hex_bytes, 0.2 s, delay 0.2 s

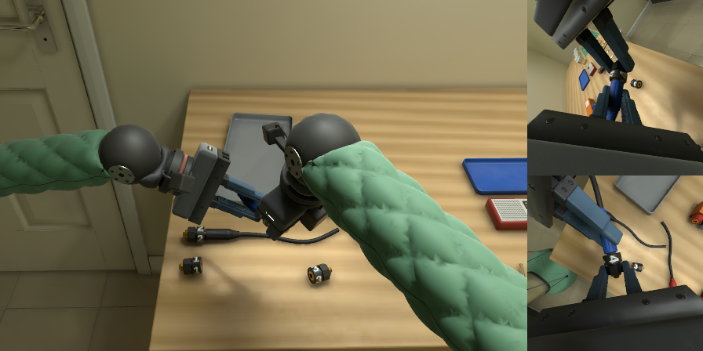R 34 555 488, -18 94 29, 72 -7 69, 26. L -4 557 527, 90 44 -8, -43 81 -39, 20. Camera 1545, 1 68 73, 100 -1 0

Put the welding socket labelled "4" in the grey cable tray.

800800800800800800FFC8087FD7FA93380592DFFF
